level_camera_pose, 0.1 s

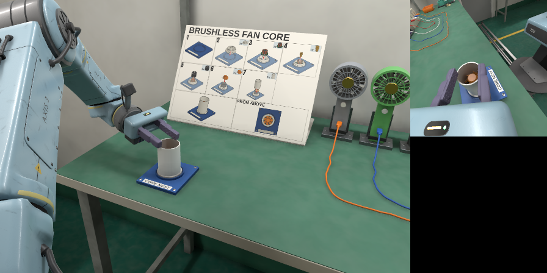R -99 327 611, 73 22 -64, -66 -2 -75, 40. Camera 421, 0 46 89, 100 0 0
R475582403573522436434498425040

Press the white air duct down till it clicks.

R475584402572524435434496425040
